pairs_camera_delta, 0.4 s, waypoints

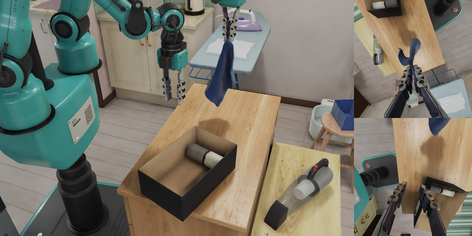R -9 -70 1032, 3 82 57, 80 32 -50, 37. L 178 -277 1091, 4 82 58, -83 -30 48, 3. Camera 715, -4 -82 -57

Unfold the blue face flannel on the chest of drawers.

R: position x=+0 y=+0 z=+0 rotation rx=-0.1 ry=+0.0 rz=+0.0 | L: position x=+0 y=+0 z=+0 rotation rx=+0.0 ry=+0.3 rz=+0.2 grip=-3
